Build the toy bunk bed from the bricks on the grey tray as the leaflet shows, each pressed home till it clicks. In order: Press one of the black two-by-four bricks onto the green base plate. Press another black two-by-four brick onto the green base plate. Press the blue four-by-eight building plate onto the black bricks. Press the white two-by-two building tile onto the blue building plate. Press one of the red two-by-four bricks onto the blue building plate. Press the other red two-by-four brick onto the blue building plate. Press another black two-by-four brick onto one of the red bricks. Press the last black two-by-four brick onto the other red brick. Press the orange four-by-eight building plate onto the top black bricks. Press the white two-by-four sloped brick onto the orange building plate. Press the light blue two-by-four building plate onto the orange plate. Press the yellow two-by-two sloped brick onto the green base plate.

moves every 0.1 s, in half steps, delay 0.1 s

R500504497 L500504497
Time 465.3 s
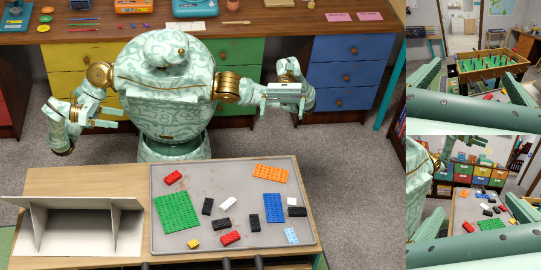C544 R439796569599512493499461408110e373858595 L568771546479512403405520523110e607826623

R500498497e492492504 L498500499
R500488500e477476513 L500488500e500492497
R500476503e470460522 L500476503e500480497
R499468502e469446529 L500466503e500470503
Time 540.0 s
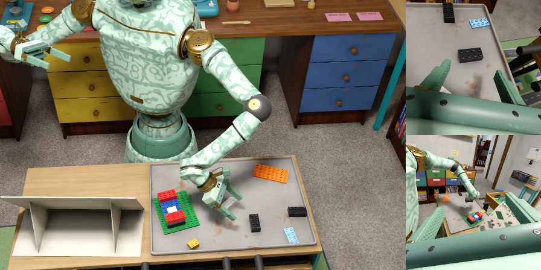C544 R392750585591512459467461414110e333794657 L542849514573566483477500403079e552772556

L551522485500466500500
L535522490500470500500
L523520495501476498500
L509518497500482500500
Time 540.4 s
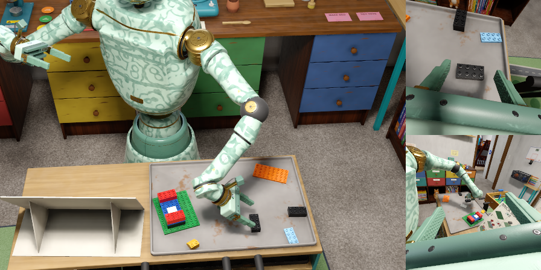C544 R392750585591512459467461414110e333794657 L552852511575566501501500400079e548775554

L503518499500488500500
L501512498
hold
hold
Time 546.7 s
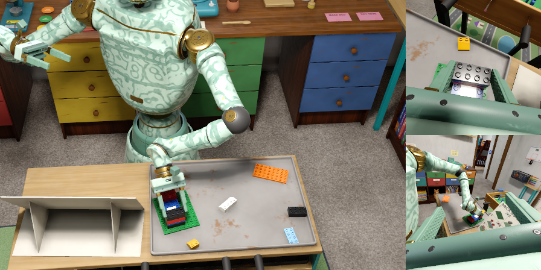C544 R392750585591512460467461414110e334793657 L485849510524564427405500468062e535778548

L501506496502500501512
L501504496
hold
L501502498
L501492498
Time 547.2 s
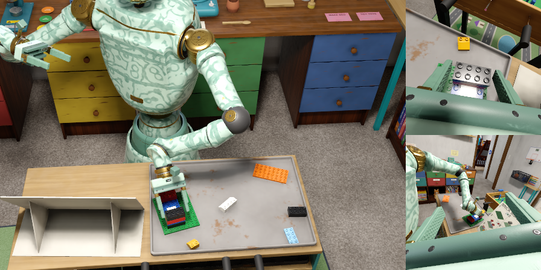C544 R392750585591512459467461414110e334793657 L485850510524565428405500468074e535778548

L501474498
L511468499500490500500
L527478501502476501500
L547490503502468501500
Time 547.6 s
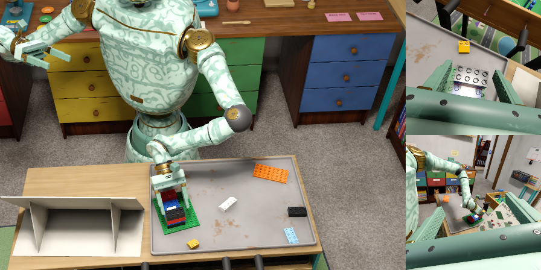C544 R392750585591512460467461414110e333793657 L487844511528565429407499463074e537775548

L570494506500464500500
L590496508500464500500
L600496510500466500500
L606500512503468499500
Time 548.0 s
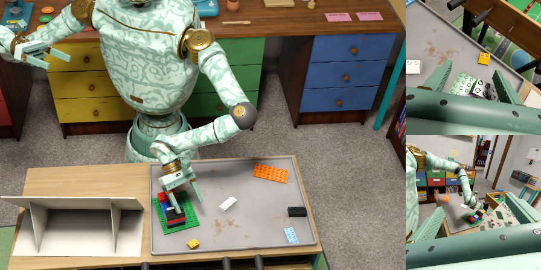C544 R392750585591512460467461414110e334793657 L503842512545565439420499440074e545774552

L606502510503472499500
L608502510500472500500
L608504510500474500500
L608506512500474500500
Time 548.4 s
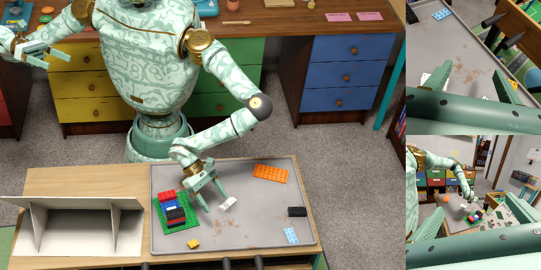C544 R392750585591512460467461414110e334793657 L526841515557566450435499424074e558770560

L608508512500474500500
L606508512500476500500
L604510511500476500500
L604512511502474501500
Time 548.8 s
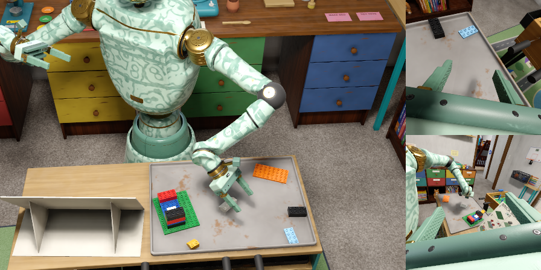C544 R392750585591512460467461414110e334793657 L549843518565566462450499413074e567766569

L605514513502474501500
L604516515500472500500
L603520513500470500500
L597524513502468501500
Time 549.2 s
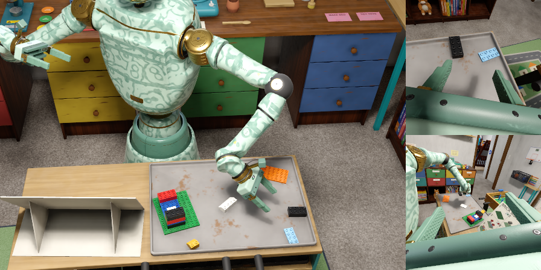C544 R392750585591512459467461414110e333793657 L572845521571566476469499405074e571764574

L586528513500466500500
L568530512500468500500
L544530508500472500500
L524528504500478500500
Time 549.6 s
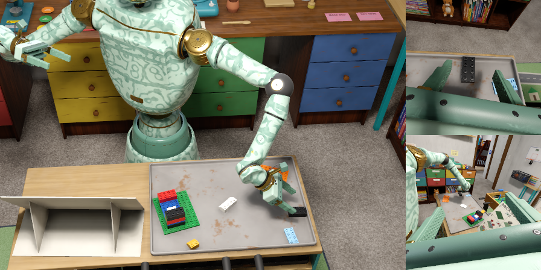C544 R392750585591512459467461414110e333793657 L589851524575566495493500400074e570766572

L511524499499484502500
L503518499
L501510498500498500500
hold
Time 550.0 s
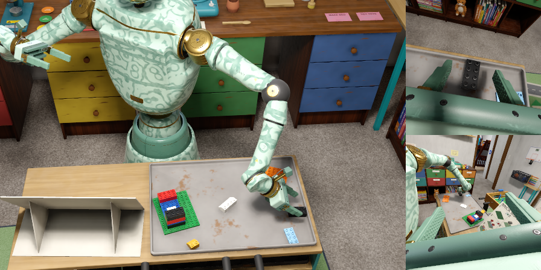C544 R392750585591512459467461414110e333793657 L591855524575566502503499400074e568768570

hold
L508514496502500501474
L516526495
L514532496502502501500
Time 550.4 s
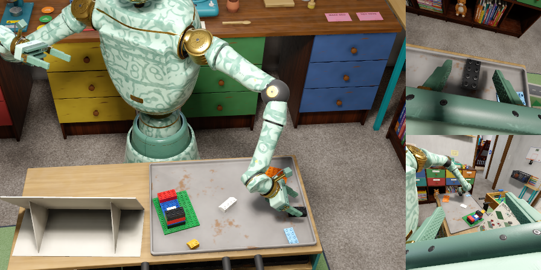C544 R392750585591512459467461414110e333793657 L592856524575566502504500400074e567769569

L508532496502502501500
L503526497
L501520496
L501512496
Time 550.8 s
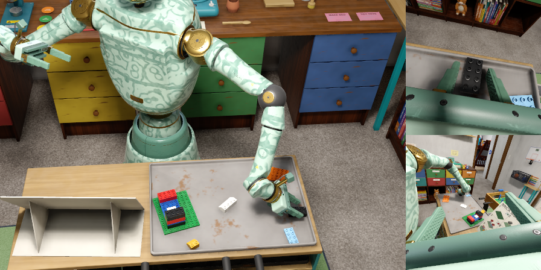C544 R392750585591512459467461414110e333793657 L594862524575566502503501400048e565772567

hold
L501504498
hold
L501504496500500500460
L501504496500500500460
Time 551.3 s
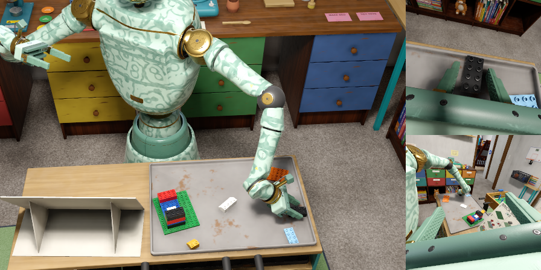C544 R392750585591512459467461414110e333793657 L594863524575566502503501400048e565772567

L501504496500500500460
L503504499500500500490
L503502499500500500490
L501488496501504498490
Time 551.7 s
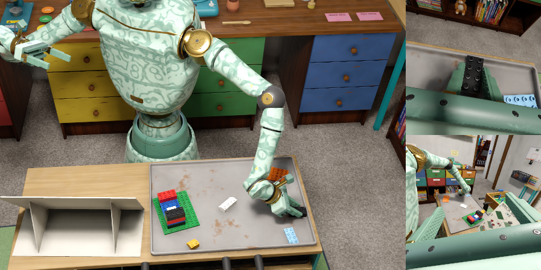C544 R392750585591512459467461414110e333793657 L594863524575566502503500400030e565772568

L500476494501510498500
L498472493501520496500
L494474492501530492500
L489478490499536489500
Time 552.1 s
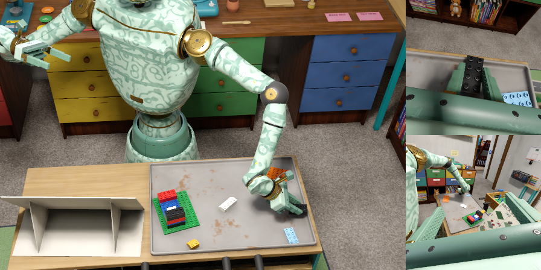C544 R392750585591512460467461414110e334793657 L593857523576564493491501400030e569768572

L482480490499536491500
L475480492498536493500
L468480494499536491500
L462482494497536491500
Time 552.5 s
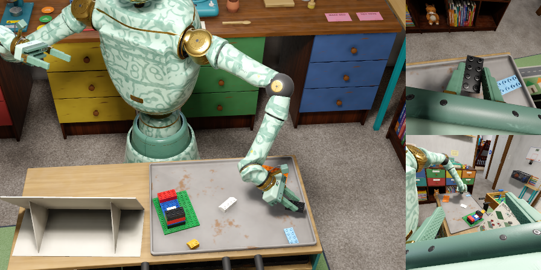C544 R392750585591512460467461414110e334793657 L588852522575559471464501407030e573764576

L458484493496538492500
L454486493497538495500
L447486495497536495500
L442488496496536494500
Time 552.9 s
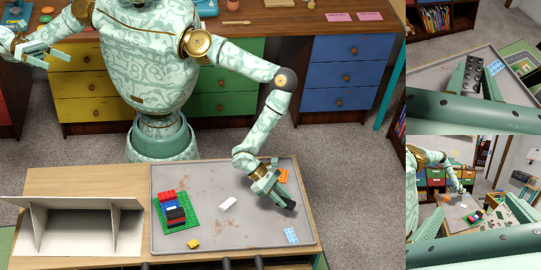C544 R392750585591512460467461414110e334793657 L578847522567555450440501420030e575762580

L439490495496538494500
L436490496497538497500
L434490497497538497500
L431492498496538499500
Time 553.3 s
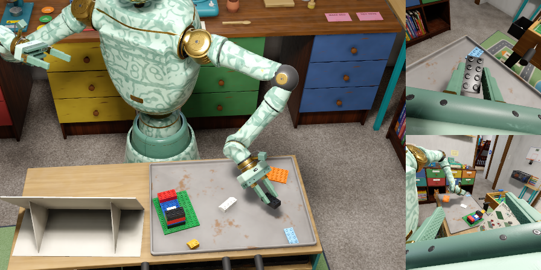C544 R392750585591512460467461414110e334793657 L564844522552551431420501440030e576761581

L427494499496538499500
L424494500498536499500
L420494499498538499500
L422496500500538500500
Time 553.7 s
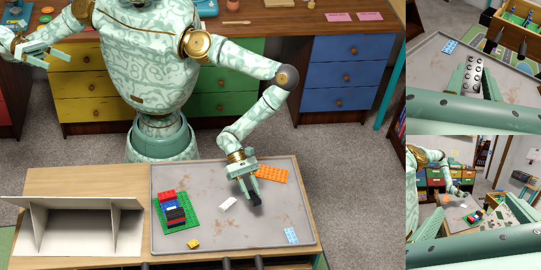C544 R392750585591512460467461414110e334793657 L547842523531548418406501465030e576761581

L421500504500538500500
L421500504500538500500
L419500503502538501500
L421502504504538501500
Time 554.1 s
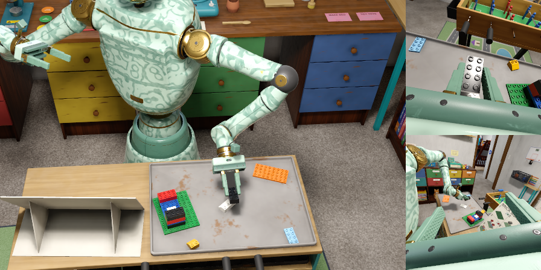C544 R392750585591512460467461414110e334793657 L529840524506548413400501493030e575762580

L421502504504538501500
L425502505504538501500
L427504505504538499500
L429504506504538499500
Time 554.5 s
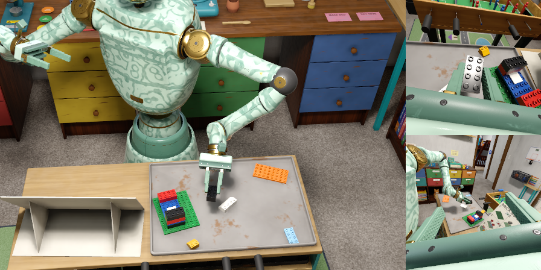C544 R392750585591512460467461414110e333793657 L512840527481550416402500522030e574763579

L430506507506538500500
L435506506507536498500
L439506505507536498500
L441508506507538498500
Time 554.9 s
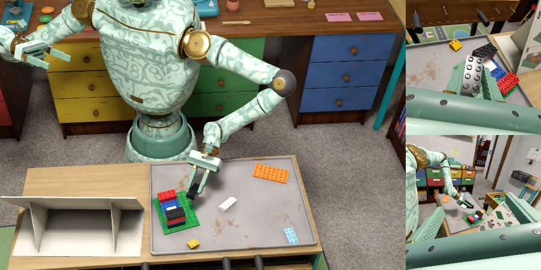C544 R392750585591512459467461414110e333793657 L496841529459553426412500548030e573764577

L447508508508538496500
L449508507508538496500
L456510507506536496500
L462510507506536494500
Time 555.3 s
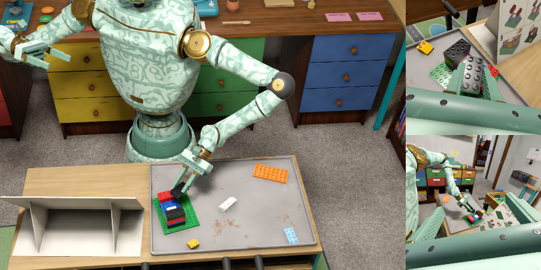C544 R392750585591512459467461414110e333793657 L484842531442558443430500571030e572766575

L468512506507536492500
L474512508507536492500e492496485
L480512508507536492500e489492482
L487510506504534493500e487490481
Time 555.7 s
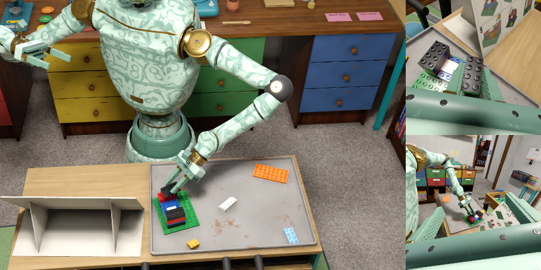C544 R392750585591512459467461414110e333793657 L478843534432564463452500588030e570765572

L492512506504528495500e485482476
L496512501501518496500
L501516496501510498500
L503514497501506498500
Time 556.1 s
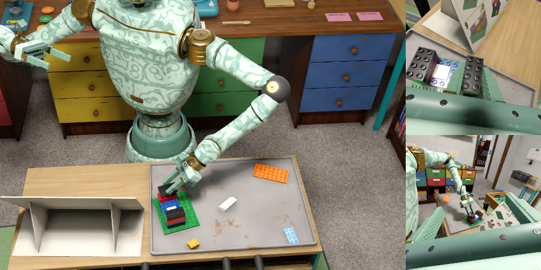C544 R392750585591512459467461414110e334793657 L476845535429566476468500595030e566763568

hold
hold
hold
L499504496501498503500
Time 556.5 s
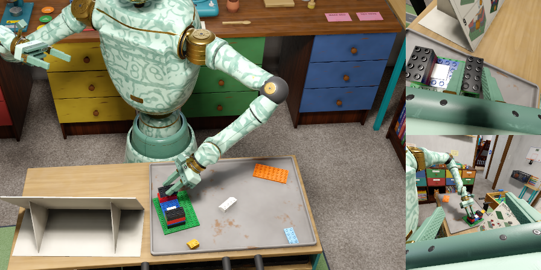C544 R392750585591512459467461414110e334793657 L476846535429567477469500595030e566763567

L497508495503498505500
L497510495
L499508496
hold
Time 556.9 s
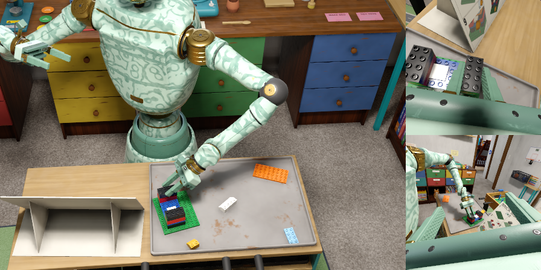C544 R392750585591512459467461414110e334793657 L475848535428565477469498595030e566765567

L503504497
hold
hold
L501502498
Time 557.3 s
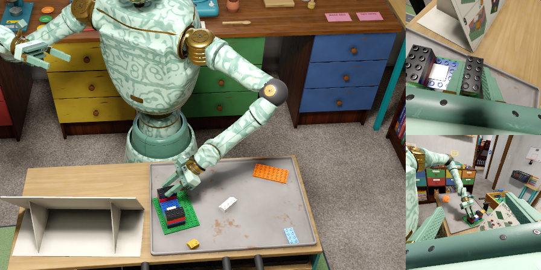C544 R392750585591512459467461414110e334793657 L475848535428565477468499595030e566765567

hold
L501502498502500501500
L501504496
L501510496
L499518497
L499524497501500498500
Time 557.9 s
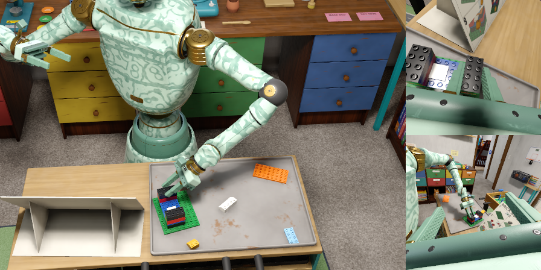C544 R392750585591512460467461414110e334793657 L475848535427565477468498595030e566766567

L499528497503500497500
L497524497
L499522497
L501514498
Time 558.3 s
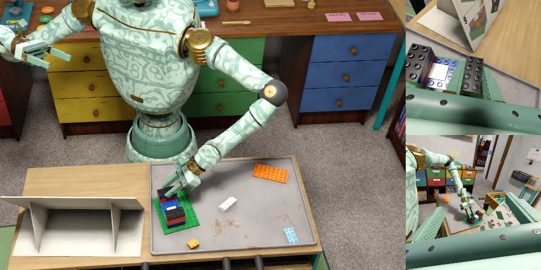C544 R392750585591512460467461414110e334793657 L475849535427564476468499595030e566767567

L501504498503500499500
L501504498
L501502498
hold
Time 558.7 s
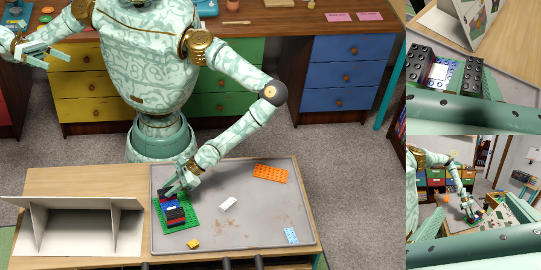C544 R392750585591512459467461414110e333793657 L475849535427565477468499595030e566766567

hold
L501504498502500501540
L501502498502500501540
L501502496502500501540
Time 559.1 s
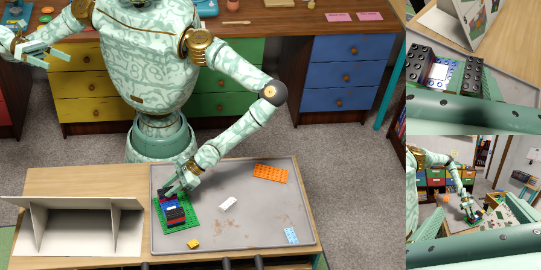C544 R392750585591512459467461414110e333793657 L475849535427565477468498595054e566766567

L501502496500500500511
L501498496
L503482497
L503468497501496496500
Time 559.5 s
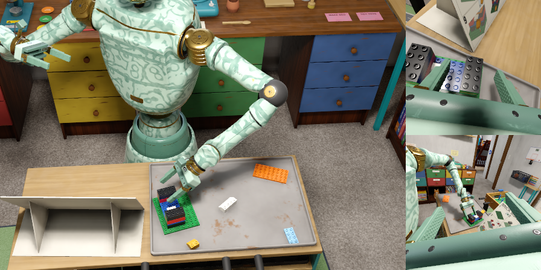C544 R392750585591512459467461414110e334793657 L475848535428565477468498595080e566764567

L505478497506486489500
L509494497510478482500e504496506
L515500499511474478500e504504506
L519500500512474477500e501504503
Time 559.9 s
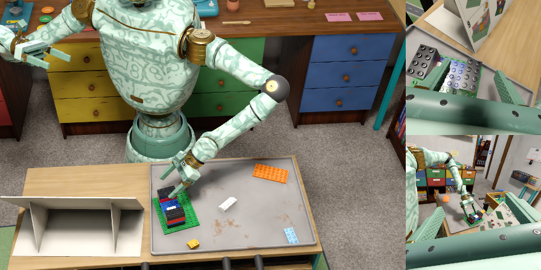C544 R392750585591512459467461414110e333793657 L476844535437573472457498590080e567762568

L523500501513472479500e500502500
L524502504515472480500e499502497
L527502507515472480500e496500494
L530502510514472482500
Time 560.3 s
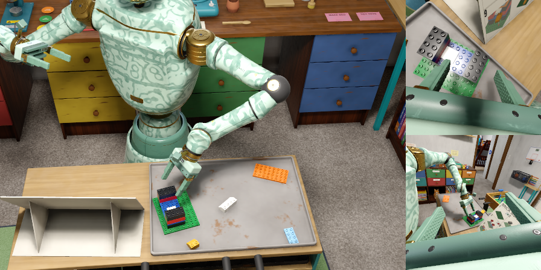C544 R392750585591512460467461414110e334793657 L481844536457584469439498579080e567763568

L532500511516472482500
L534500511518472485500
L538502512518472485500
L541502516518470485500
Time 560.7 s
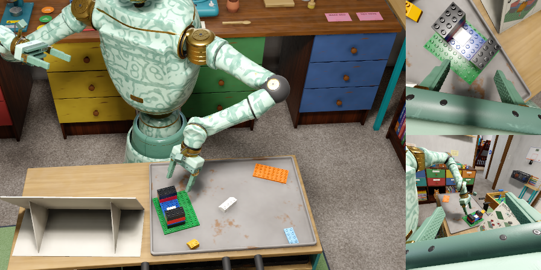C544 R392750585591512460467461414110e334793657 L489843539474593472423498564080e567762569

L544502519519470487500
L546502519518470489500
L548504522518470491500
L549504523518468491500
